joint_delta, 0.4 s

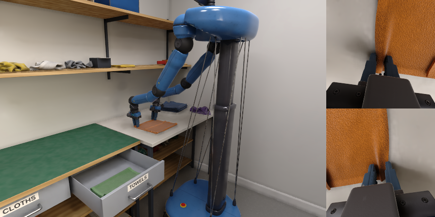R joints -9 32 40 14 -71 -88, 582 -86 818, -1 23 -97, 100 4 0, 21. L joints -5 28 46 8 -74 -85, 579 143 816, 0 -13 -99, -100 -4 0, 21. Torso joints 796. Base. Camera -585 1248 1383, 60 -76 -25, -78 -62 1

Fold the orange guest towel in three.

R500496500500499497491 L499491509500501501492 B500500500
